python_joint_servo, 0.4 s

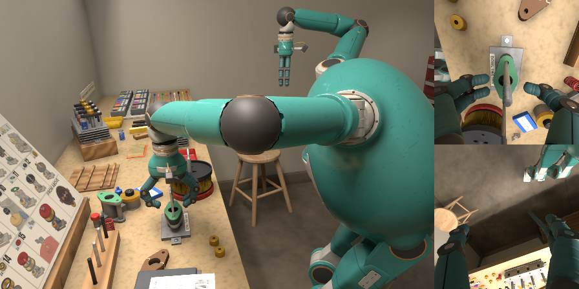R joints 103 135 -53 132 128 -101 -60, 248 -401 1081, 0 0 -100, 0 100 0, 126, tips 0 -75 146, 12 74 147, -12 74 147. L joints 109 92 -88 113 -79 77 67, 463 327 915, 3 -3 -100, 92 40 2, 52, tips 0 35 132, 12 -34 133, -12 -34 133. Torso joints 416. Base. Camera 125 1020 1374, 27 -89 -37, -96 -26 -6
right.servo_j([1.800, 2.350, -0.929, 2.298, 2.232, -1.770, -1.053])
right.gripper.move(0.126)
right.move_thumb(0.000, -0.075, 0.146)
right.move_index(0.012, 0.074, 0.147)
right.move_middle(-0.012, 0.074, 0.147)
left.servo_j([1.910, 1.606, -1.533, 1.966, -1.375, 1.343, 1.163])
left.gripper.move(0.052)
left.move_thumb(0.000, 0.035, 0.132)
left.move_index(0.012, -0.034, 0.133)
left.move_middle(-0.012, -0.034, 0.133)
torso.move(0.416)
base.move(0.000, 0.000, 0.000)

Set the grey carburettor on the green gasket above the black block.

left.servo_j([2.010, 1.626, -1.443, 1.924, -1.278, 1.518, 1.145])
left.gripper.move(0.053)
left.move_index(0.012, -0.034, 0.134)
